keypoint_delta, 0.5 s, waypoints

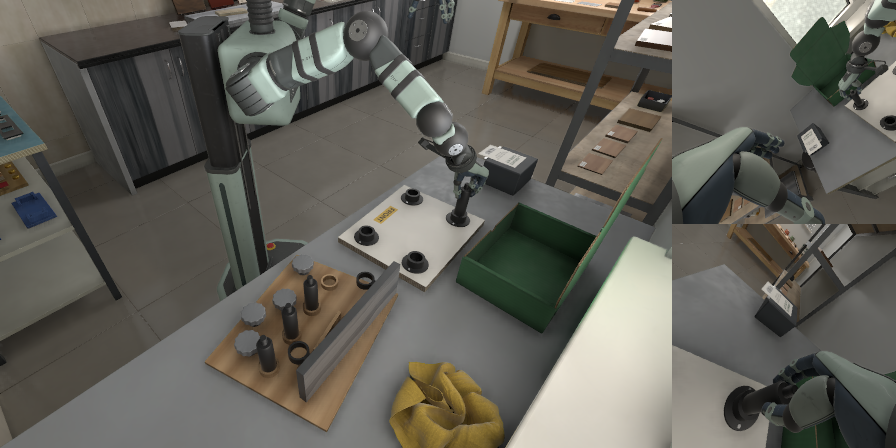R 317 566 787, -1 100 1, 91 1 42, 22, tips 13 22 104, 20 56 105, 5 56 105, -9 35 47. L 241 246 1132, 0 100 1, -87 -1 50, 81, tips 13 10 103, 18 -89 104, 3 -89 105, -11 -90 102. Base. Camera 669, 0 65 76, 100 0 0

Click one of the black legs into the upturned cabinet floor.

R500513500514501506485501493t502518495i499492498m499489496r500501500 L500500500 B500500500
